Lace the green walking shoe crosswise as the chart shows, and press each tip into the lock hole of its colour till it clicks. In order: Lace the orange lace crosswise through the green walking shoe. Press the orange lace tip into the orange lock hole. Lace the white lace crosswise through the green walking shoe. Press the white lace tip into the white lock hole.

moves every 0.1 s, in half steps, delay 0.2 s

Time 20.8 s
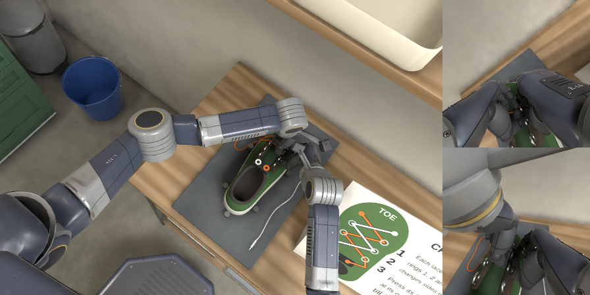C568 R557732335450582528567517572000t517535606i519551608m507544566r490542559l478541553e563703224 L553730338478592468445461426000t517465606i519446609m507456567r490458560l479459554e471676324

Li499496499m500500505r500500502l500502503
Lm500500504r500500502
Ll500500502
Lm500500502r500500502
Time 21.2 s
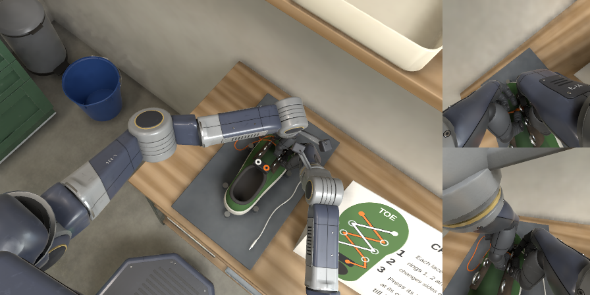C568 R557732335450582528567517572000t517535606i519551608m507545563r490543557l478542552e563703224 L553730338478592468445461426005t517467606i518439608m507457571r490459562l479461557e471676324

Lr500500502
R499500498 L497496499l501500501
R500498496 L498494501r500501502
R505498491t501504498 L498490501
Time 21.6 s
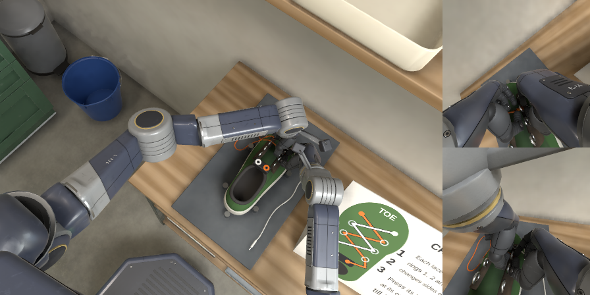C568 R557732335450582528567517572000t517535606i519551608m507545563r490543556l478542551e563703224 L553730338478592468445461426005t517467606i518439608m507457574r490459564l478461559e471676324

R509500487t500503499i500497498m500500501r500500501 L498484501e501486502
R511500486497502499500m500500503r500499502l501499502 L497476503
R509498487497504497500i501497498r500499503 L496472506
R507496490497504497500m500499503l501499502 L495476504
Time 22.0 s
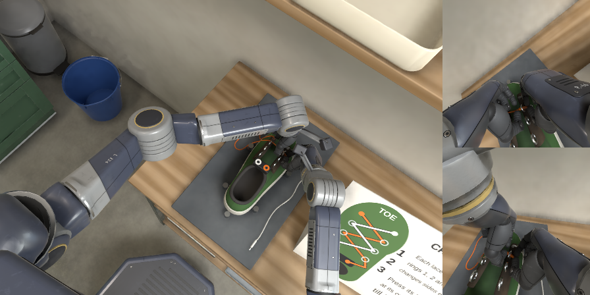C568 R558732334450582528567517572000t518535606i519551608m507545563r490543557l478542552e563704223 L553729339478592468445461426005t517467606i518439608m507457574r491460566l479461559e471674324

R501498493 L496482502
R500498496497502499500 L496488502
hold
L497498499
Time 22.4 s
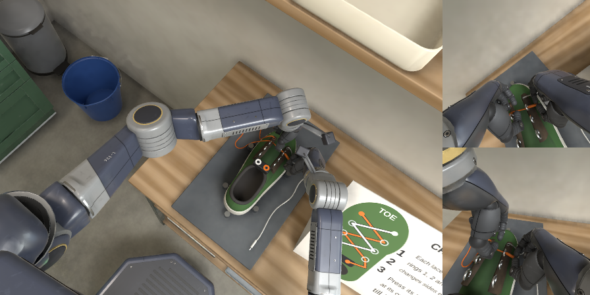C568 R560732332451583527569518570000t517535606i520551608m507544567r490542560l479541554e563704222 L553723340478592468445461426005t517467606i518439608m507457574r491460566l479461559e471672325

hold
hold
R501498497
R504498494501500497500 L497498499
R508498490502500495500 L497496499500502496500
